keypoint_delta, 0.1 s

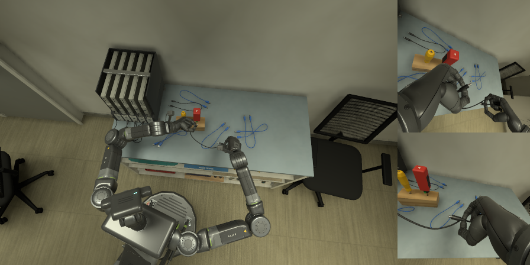R 152 1151 363, -36 92 15, 40 0 92, 0, tips 17 36 106, 19 51 107, 7 45 63, -10 43 56, -22 41 51. L -6 1073 436, 90 35 -24, -4 -50 -87, 1, tips 18 -35 107, 19 -55 107, 7 -46 63, -11 -43 55, -22 -42 51. Base. Camera 1354, 1 93 36, 100 -1 0

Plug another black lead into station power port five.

R501501500500500500500500500t501511494i502490493m500500500r500500500l500500500 L501500500500503504500499496t501494498i501506496m500500500r500500500l500500500 B483541505
